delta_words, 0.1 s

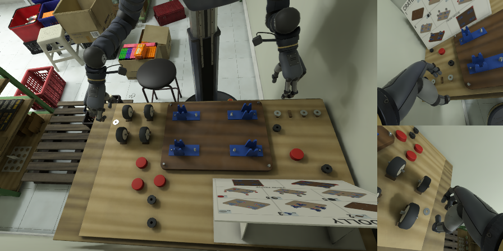R -398 615 439, -10 99 2, -20 0 -98, 23, tips 16 21 107, 17 73 108, 6 43 75, -10 40 66, -21 39 60. L 280 575 480, 0 100 2, -27 -2 96, 63, tips 15 -8 124, 21 -85 125, 4 -86 125, -9 -33 67, -20 -34 61. Camera 1548, -9 86 50, 99 11 0

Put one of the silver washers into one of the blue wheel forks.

R right 2 down 36 open 1t500499500i500500500m500500500r499500500l501500500 L right 0 open 1t500501500i500500500m500500500r500500500l501500500
